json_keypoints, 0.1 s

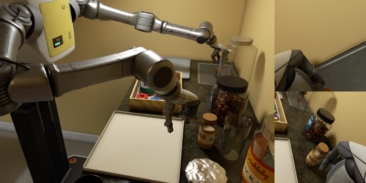R 677 -328 163, 0 0 -100, 71 71 0, 33, tips 13 17 134, 16 85 135, 7 47 80, -11 43 71. L 872 444 66, 0 0 -100, -97 -23 0, 0, tips 20 -44 110, 18 -68 138, 6 -48 98, -10 -44 72. Base. Camera 683 -887 573, -20 85 -48, 97 23 -1
{"right": {"points": [677.6, -328.0, 282.8, 658.4, -346.9, 162.9, 696.3, -309.3, 162.8], "thumb": [13.0, 16.5, 133.8], "index": [16.1, 85.1, 135.4], "middle": [6.9, 47.1, 79.9], "ring": [-10.6, 43.1, 70.9]}, "left": {"points": [872.9, 443.9, 185.9, 862.8, 441.9, 65.9, 882.2, 446.5, 65.8], "thumb": [19.8, -44.5, 110.2], "index": [17.9, -68.2, 138.4], "middle": [5.9, -48.3, 98.2], "ring": [-10.4, -43.6, 71.8]}, "base": [0.0, 0.0, 0.000]}

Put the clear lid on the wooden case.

{"right": {"points": [676.9, -327.8, 283.3, 657.9, -346.6, 163.4, 695.6, -309.1, 163.3], "thumb": [12.9, 16.6, 133.8], "index": [16.1, 84.6, 135.4], "middle": [6.9, 47.1, 80.0], "ring": [-10.7, 43.3, 70.8]}, "left": {"points": [872.5, 444.2, 186.0, 820.4, 432.2, 66.2, 923.7, 456.8, 65.8], "thumb": [9.8, 5.5, 134.2], "index": [22.9, -106.2, 136.4], "middle": [6.9, -104.3, 135.2], "ring": [-10.4, -43.7, 71.7]}, "base": [-0.2, 0.1, 0.000]}
